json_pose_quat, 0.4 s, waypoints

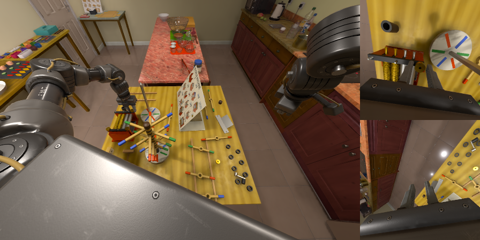R 547 -222 420, 41 -29 -86, -81 32 -49, 26. L 504 548 117, 0 0 -100, 34 -94 0, 33. Base. Head 22 54. Camera 118 28 759, 55 22 -81, 37 -93 0
{"right": {"position": [0.547, -0.222, 0.420], "rotation": [0.098, -0.531, 0.806, -0.242], "gripper": 0.026}, "left": {"position": [0.504, 0.548, 0.117], "rotation": [0.002, 0.985, 0.175, 0.002], "gripper": 0.033}, "base": [0.000, 0.000, 0.000], "head": [0.384, 0.942]}

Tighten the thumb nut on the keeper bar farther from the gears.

{"left": {"position": [0.503, 0.549, 0.117], "rotation": [0.001, 0.807, 0.590, 0.002]}, "head": [0.383, 0.942]}
